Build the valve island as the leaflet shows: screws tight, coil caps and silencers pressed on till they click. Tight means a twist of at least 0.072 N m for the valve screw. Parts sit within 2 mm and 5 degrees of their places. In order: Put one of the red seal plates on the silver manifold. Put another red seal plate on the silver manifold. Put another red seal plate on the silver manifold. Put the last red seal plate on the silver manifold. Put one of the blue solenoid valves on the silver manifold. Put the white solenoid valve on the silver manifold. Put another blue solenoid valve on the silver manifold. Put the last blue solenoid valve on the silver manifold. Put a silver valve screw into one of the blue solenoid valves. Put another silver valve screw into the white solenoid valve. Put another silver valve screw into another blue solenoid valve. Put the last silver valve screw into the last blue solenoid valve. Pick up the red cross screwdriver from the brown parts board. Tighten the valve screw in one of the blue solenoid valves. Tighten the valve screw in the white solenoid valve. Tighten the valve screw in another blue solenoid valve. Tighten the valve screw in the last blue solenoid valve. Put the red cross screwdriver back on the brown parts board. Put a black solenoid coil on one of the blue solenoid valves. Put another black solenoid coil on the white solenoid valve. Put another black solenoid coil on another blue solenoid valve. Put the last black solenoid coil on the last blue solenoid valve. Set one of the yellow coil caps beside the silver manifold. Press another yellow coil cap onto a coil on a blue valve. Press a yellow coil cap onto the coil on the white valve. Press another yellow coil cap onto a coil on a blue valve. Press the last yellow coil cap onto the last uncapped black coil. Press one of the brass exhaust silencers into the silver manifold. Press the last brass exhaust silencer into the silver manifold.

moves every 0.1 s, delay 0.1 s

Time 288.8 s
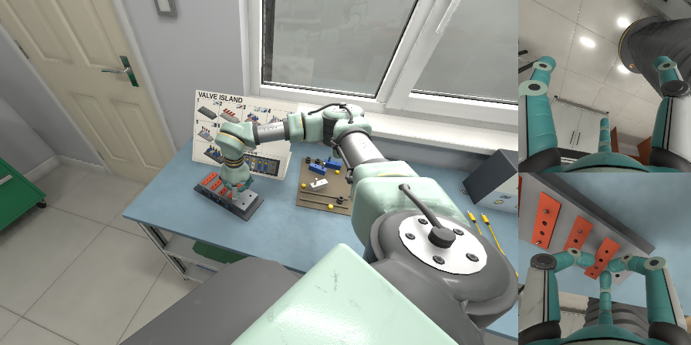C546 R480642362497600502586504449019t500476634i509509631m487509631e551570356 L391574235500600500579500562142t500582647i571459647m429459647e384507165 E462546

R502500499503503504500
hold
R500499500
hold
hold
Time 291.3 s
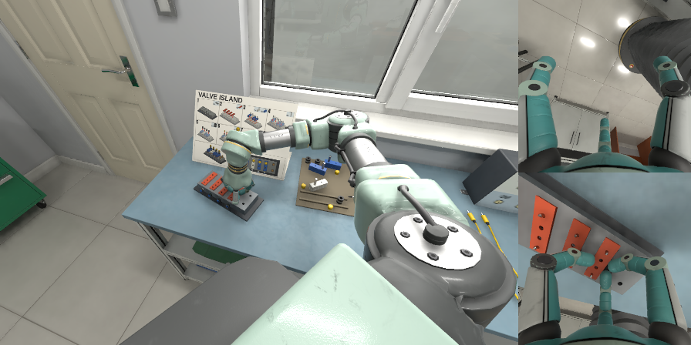C546 R480646362491599507584511446019t500476633i510509631m487509631e554573355 L391574235500600500579500562142t500582647i571459647m429459647e384507165 E462546

Ri511504501m492504501
Ri506503501m494503501
Rm496502501
Ri502501501m497502501
hold
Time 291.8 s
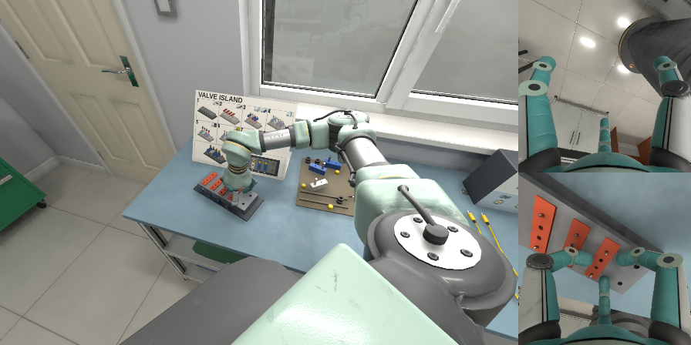C546 R480646362491599507584511446037t500473632i523513632m477513632e554573355 L391574235500600500579500562142t500582647i571459647m429459647e384507165 E462546

hold
R502494499
R505482498
R516471497500500500500m500500501
R535468494499500499500i499500500m501499500
R552471490498500497500m502499500
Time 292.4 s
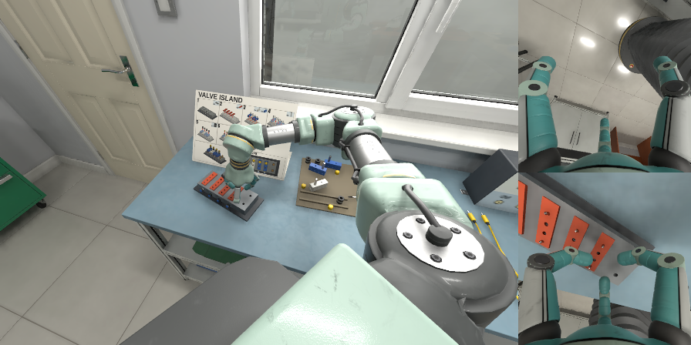C546 R483640361491599507584511446040t500473632i525514633m475514633e557570355 L391574235500600500579500562142t500582647i571459647m429459647e384507165 E462546

R560473489497500497500
R561474488497500497500
R560474489497500497500
R559474488498500496500
R559474488498500496500
